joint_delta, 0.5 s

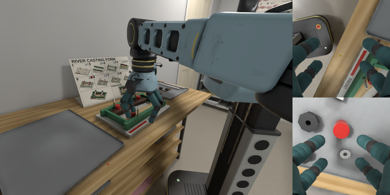R joints 63 82 -68 62 89 -84 -96, 406 -638 72, 0 1 -100, 25 97 1, 41, tips 19 -29 131, 19 28 131, -19 29 131, -19 -29 131. L joints 97 67 -88 123 -83 95 45, 393 236 172, 0 0 -100, 98 -22 0, 56, tips 19 36 131, 19 -36 131, -19 -36 131, -19 36 131. Torso joints 705. Base. Camera 351 587 376, 8 -92 -39, -99 -10 4

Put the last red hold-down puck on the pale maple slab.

R459486485485518553496501t500500500i500500500m500500500r500501500 L500500500500500500500501i500500500m500500500r500500500 B500500500
